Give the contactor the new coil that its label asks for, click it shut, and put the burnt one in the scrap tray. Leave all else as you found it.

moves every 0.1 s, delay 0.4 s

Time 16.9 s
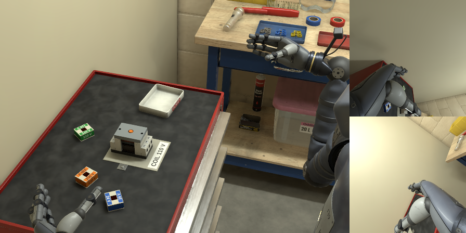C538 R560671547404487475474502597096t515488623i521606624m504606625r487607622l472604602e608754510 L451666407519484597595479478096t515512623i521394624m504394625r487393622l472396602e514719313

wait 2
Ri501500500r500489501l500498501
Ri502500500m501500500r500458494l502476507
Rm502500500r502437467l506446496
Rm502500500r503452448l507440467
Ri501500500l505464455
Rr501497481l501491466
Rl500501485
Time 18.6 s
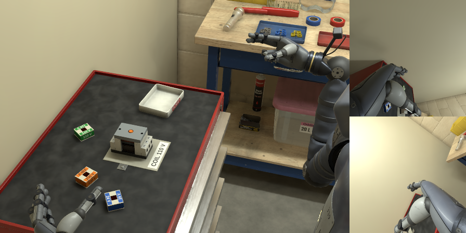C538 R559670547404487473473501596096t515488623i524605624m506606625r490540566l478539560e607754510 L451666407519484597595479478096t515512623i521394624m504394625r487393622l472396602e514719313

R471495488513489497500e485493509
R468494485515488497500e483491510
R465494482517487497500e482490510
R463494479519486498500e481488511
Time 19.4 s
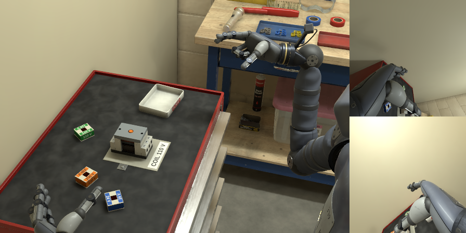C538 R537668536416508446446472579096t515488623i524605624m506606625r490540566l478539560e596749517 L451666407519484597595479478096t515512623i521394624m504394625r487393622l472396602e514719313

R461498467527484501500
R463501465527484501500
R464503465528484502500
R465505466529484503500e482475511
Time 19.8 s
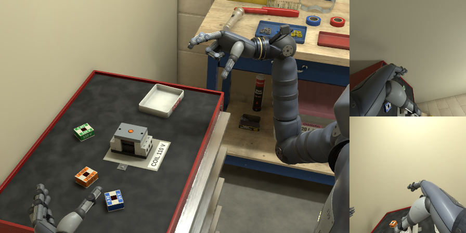C538 R521666523431531435430450551096t515488623i524605624m506606625r490540566l478539560e587742522 L451666407519484597595479478096t515512623i521394624m504394625r487393622l472396602e514719313

R467508468529484503500e486474512
R469512471528485503500e487474511
R471515475527485504500e488475509
R474517478527485504500e489474509
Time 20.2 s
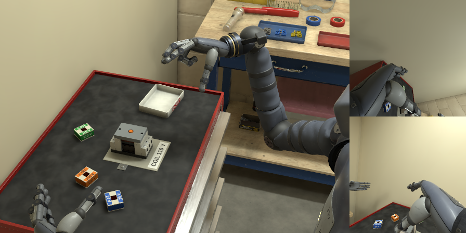C538 R503668506448560439424435501096t515488623i524605624m506606625r490540566l478539560e576729528 L451666407519484597595479478096t515512623i521394624m504394625r487393622l472396602e514719313

R476519483526486503500e491474508
R477520488525487503500e492475507
R480521492523487504500e495476507
R482522497522488503500e497477507
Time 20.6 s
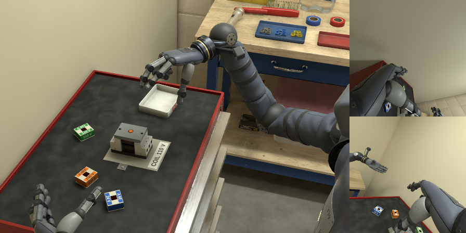C538 R491676495456579458433440457096t515488623i524605624m506606625r490540566l478539560e571718532 L451666407519484597595479478096t515512623i521394624m504394625r487393622l472396602e514719313

R484522502521489502500e498478506
R486521506519490502500e499480505
R488519509517491502500e500480505
R490518511516492502500e502482505
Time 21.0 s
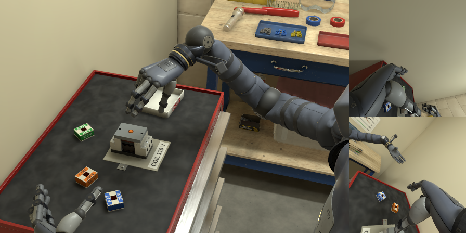C538 R483684492458588477445455429096t515488623i524605624m506606625r490540566l478539560e568709534 L451666407519484597595479478096t515512623i521394624m504394625r487393622l472396602e514719313

R492516513514493501500e502484504
R494514513512493501500e501486503
R495512513511494501500e500488502
R496511512509496500500e501489502
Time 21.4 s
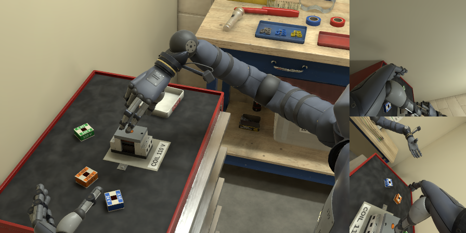C538 R476694496457590498459479411096t515488623i524605624m506606625r490540566l478539560e567698537 L451666407519484597595479478096t515512623i521394624m504394625r487393622l472396602e514719313

R497509511507497500500e502491502
R498506509506497500500e501494501
R499504506504498500500e501495501
R499502503502499500500
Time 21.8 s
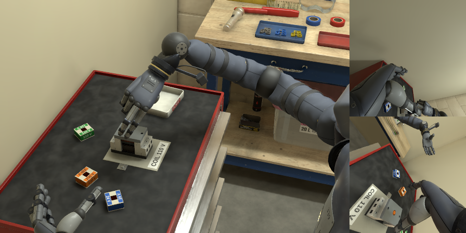C538 R474700502456589509468494406096t515488623i524605624m506606625r490540566l478539560e568692538 L451666407519484597595479478096t515512623i521394624m504394625r487393622l472396602e514719313

hold
R500500500
hold
hold
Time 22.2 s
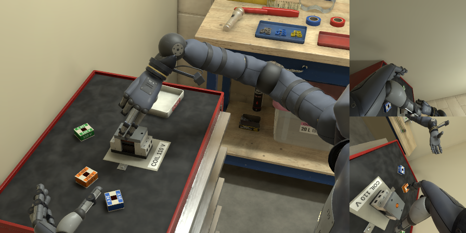C538 R473702505455589514471500404096t515488623i524605624m506606625r490540566l478539560e568690539 L451666407519484597595479478096t515512623i521394624m504394625r487393622l472396602e514719313

R500499500500500499500t500507501i500489501m500493500
R500499500499500498500t500512501i500485501m500488500
R499500500498500496500t500513501i500487500m500488500
R498500501498500494500t500510500i500496500m500489500
R497500501498500492500i500498500m500495500
R497501501497500490500t500502500m501500500
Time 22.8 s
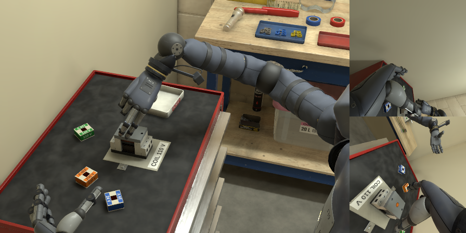C538 R473702505457589513471500404087t515495624i524594626m506599625r490540566l478539560e567690538 L451666407519484597595479478096t515512623i521394624m504394625r487393622l472396602e514719313

R497502501496500489500t500507500i500495500m500498500r500500499l501500499
R496501501496500488500t500501500i500499500m500498500r500501500l501500500
R497502501497500488500
R497503501497500488500
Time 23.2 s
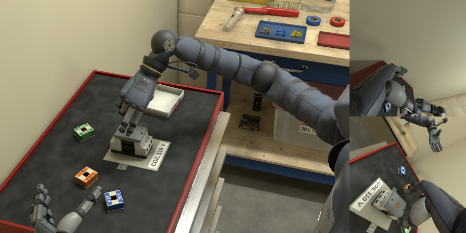C538 R472702505468594510471500404070t515504624i524589625m506590625r490540566l478539560e562688535 L451666407519484597595479478096t515512623i521394624m504394625r487393622l472396602e514719313

R497507501497500490500
R498511501498500493500
R498513501499500496500
R499513501499500498500t500504500i500496500m500496500
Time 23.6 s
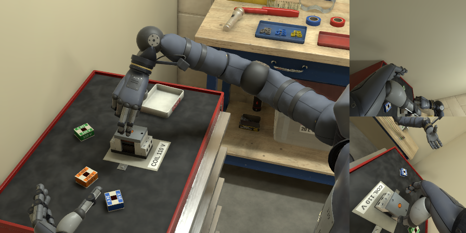C538 R471703506483598505471500404067t515506624i524588625m506589625r490541566l479539560e556685531 L451666407519484597595479478096t515512623i521394624m504394625r487393622l472396602e514719313

R499512501t500505500i500495500m500495500
R500509500t500505500i500495500m500495500
R500505500t500505500i500495500m500495500
Rt500504500i500495500m500495500
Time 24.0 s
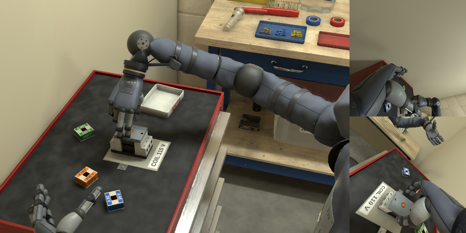C538 R471709506493600502471500404066t515506624i524587625m506588625r490541566l479539560e551686527 L451666407519484597595479478096t515512623i521394624m504394625r487393622l472396602e514719313

Rt500499500i500495500m500495500
Ri500499500m500495500
Rt500510499i500496499m500496499r500500499l500500499
Rt502531495i499487498m500489497r500500497l500500497
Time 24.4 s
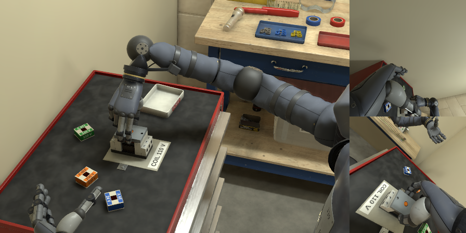C538 R471712506493600502471500404054t515511624i524580625m506581625r490541566l479539560e552687527 L451666407519484597595479478096t515512623i521394624m504394625r487393622l472396602e514719313

Rt504547486i498479496m499481494
Rt505549483i498477495m499478492r500500497l500500497
Rt505550482i498474494m499475492r500500497
Rl501501498
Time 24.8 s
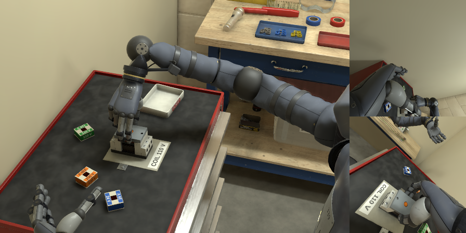C538 R471712506493600502471500404052t515511624i524578625m506578625r490541566l479540559e552687527 L451666407519484597595479478096t515512623i521394624m504394625r487393622l472396602e514719313

Rm499475491r500500497l501501498
Rt505550481l500501498
Rr500500497l500500498
R500497499
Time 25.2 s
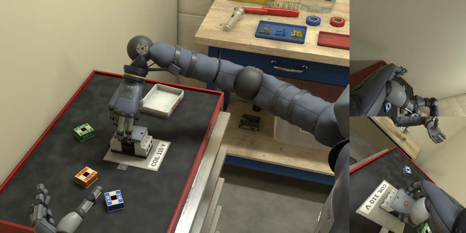C538 R471712506493600502471500404049t515514624i524578625m506578625r490540562l479540556e552687527 L451666407519484597595479478096t515512623i521394624m504394625r487393622l472396602e514719313

R500493499r499501498l500500498
R500489499500500500500
R501486499
R501487499r500501499l500501499
R500493500
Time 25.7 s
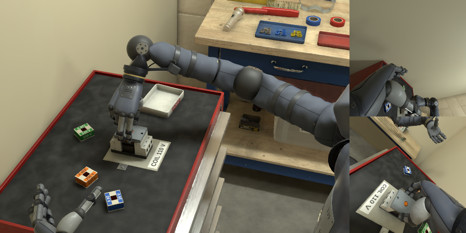C538 R471711506493600502471500404049t515514625i524578625m506578625r490541558l479541552e552687527 L451666407519484597595479478096t515512623i521394624m504394625r487393622l472396602e514719313

R499496501
R500499501
hold
hold
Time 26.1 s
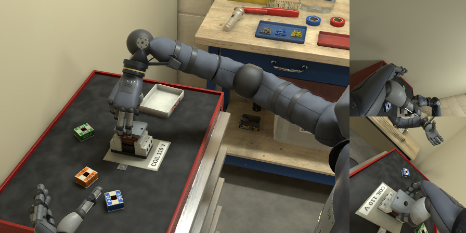C538 R471706506493600502471500404049t515514625i524578625m506578625r490542557l478542551e551685526 L452666407519484597595479478096t515512623i521394624m504394625r487393622l472396602e514719313

hold
R501496501t504547483i497475494m500477492r500501499
R505492504t503540488i498479496m500480494
R514495511t503536490i498481496m500482495e512498511
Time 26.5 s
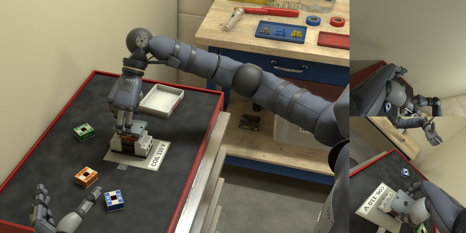C538 R471706506493600502471500404049t515514625i524578625m506578625r490542556l478542551e551684526 L451666407519484597595479478096t515512623i521394624m504394625r487393622l472396602e514719313

R525504519t502532492i499483497m500484496e523504520
R534511527t502530493i499484497m500485496e531511524
R538514531t502528494i499485498m500486496e535513524
R537515531500500499500t502527495i498486498e536510521
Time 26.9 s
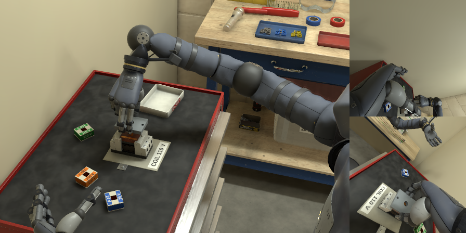C538 R473704508493600502471500404050t515514625i524578625m506578625r490543556l478542551e553684528 L451666407519484597595479478096t515512623i521394624m504394625r487393622l472396602e514719313

R535516528t501526495m499487497e533510517
R528518522i498487498m499488497e529509513
R520520516t502525495
R512524510
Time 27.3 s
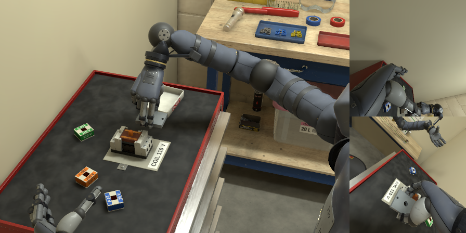C538 R486709519493600502471500404050t515513624i524578625m507578626r490543556l478542551e564687537 L451666407519484597595479478096t515512623i521394624m504394625r487393622l472396602e514719313

R507525505t501519497i500491499m500491498
R503521502t500506500i500497500m500497500
R501514501t500499500i500501500m500501500
R500507500t500498500i500502500m500502500
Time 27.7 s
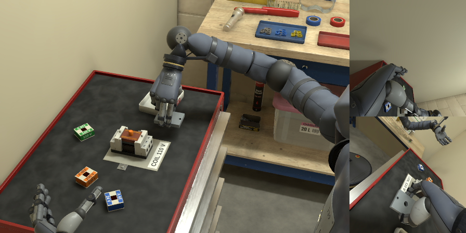C538 R498719529494600502471500404050t515513624i523578625m506578625r490543556l478542551e578693543 L452666407519484597595479478096t515512623i521394624m504394625r487393622l472396602e514719313

Rt500498500i500503500m500503500
Rt500497500i500504500m500504500
Rt500494500i500507500m500507500r500500503l500498504
Rt500496500r500499504l500499503
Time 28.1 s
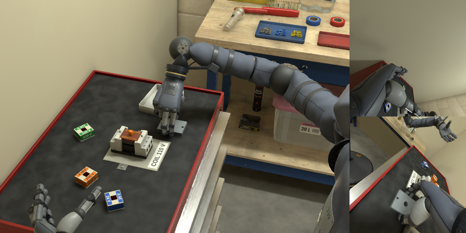C538 R499725529494600502471500404055t515510624i524580626m506580626r490543556l478542551e580695544 L451666407519484597595479478096t515512623i521394624m504394625r487393622l472396602e514719313

Rt500498500r500498507l501498506
R500498500t500501500r500499504
R500494500t500501500r500501503l500500503
R500486499r500500502l500500502
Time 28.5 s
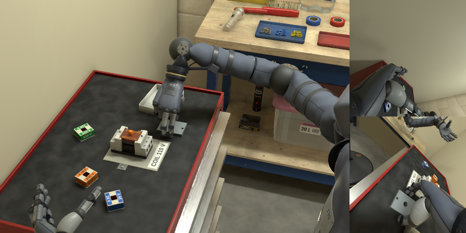C538 R499725529494600502471500404065t515506624i524586626m506586626r490543558l478540553e580695544 L451666407519484597595479478096t515512623i521394624m504394625r487393622l472396602e514719313

R498475498
R494468495t500505500i500496500m500495500r500499503l501500502
R487469489501500503500r500499502
R480474482502500507500t500505500i500496500m500495500e489490496
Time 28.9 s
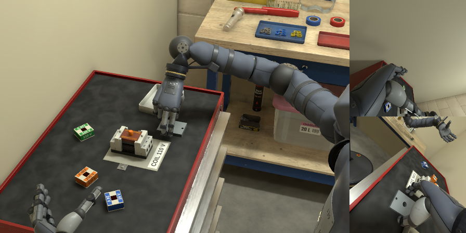C538 R498723529494600502471500404066t515506624i524587626m506588626r490542563l478539558e580694543 L451666407519484597595479478096t515512623i521394624m504394625r487393622l472396602e514719313

R475481476504500512500t500504500i500496500m500496500e492494497
R471487473505500516500i500498500m500498499l500500499e493500497
R466491470505500517500t500499500m500498500e490503495
R465494469505500516500t500504500i500498500m500497500e488502494
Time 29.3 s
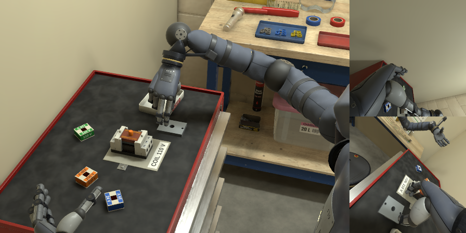C538 R493710525489599504471500404057t515511624i524584626m506583626r490540566l479539560e574690542 L451666407519484597595479478096t515512623i521394624m504394625r487393622l472396602e514719313

R471500474504500514500t500501500i500499500m500499500e491506495
R480508481503500511500i500499500l500500501e496510497
R488519489502500507500m500501500e498513498
R493524494t500505500i500495500m500495500e501512499
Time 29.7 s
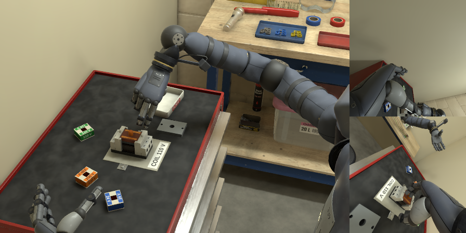C538 R478705512466593511471501404052t515513624i524581626m506579626r490540566l479539559e570690540 L451666407519484597595479478096t515512623i521394624m504394625r487393622l472396602e514719313

R497521498t500505500e502508500
R499514500t500505500i500495500m500495500
Rt500504500i500494500m500495500
R501501500t500504500i500494500m500495500
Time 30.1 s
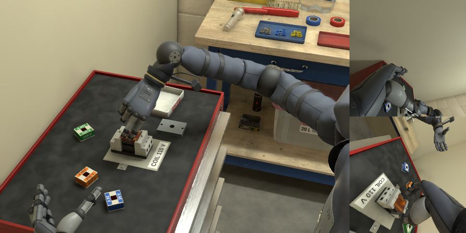C538 R471712506456589514471500404048t515515624i524579626m506578625r490540566l479539560e569694538 L451666407519484597595479478096t515512623i521394624m504394625r487393622l472396602e514719313

Rt500499500i500494500m500498500
Rt500505499i500497499m500498499l500500499
Rt501515497i499495498m500494498r500500497l500500497
Rt502523495i499491498m500491497
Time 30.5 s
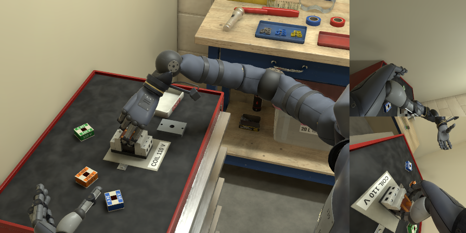C538 R471715506456589514471500404038t515519625i524572626m506572626r490540566l479539560e569696539 L451666407519484597595479478096t515512623i521394624m504394625r487393622l472396602e514719313

Rt502522495i499490498m500490497r500500497l501501497
Rt502522495i499488498m499489497r500500497l501501498
R500498499i499488497r500500497l501501498
R500494499r500500497l500500498
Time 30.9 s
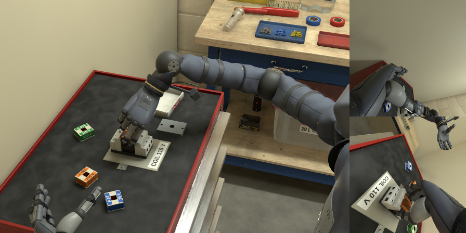C538 R471715506456589514471500404035t515521624i524571625m506571625r490540564l478539557e569696539 L451666407519484597595479478096t515512623i521394624m504394625r487393622l472396602e514719313

R500487500t502522494i499489497r500500497l500500498
R501478500
R502475495r500501498l500501498
R503483484
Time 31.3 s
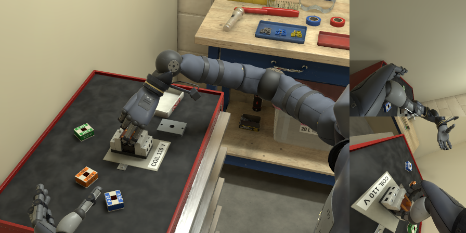C538 R471715506456589514471500404035t515521624i524570625m506570625r490540560l479540555e569695539 L451666407519484597595479478096t515512623i521394624m504394625r487393622l472396602e514719313

R505492471
R508501460r499501499l500501499
R509507454
R509513455e496505497
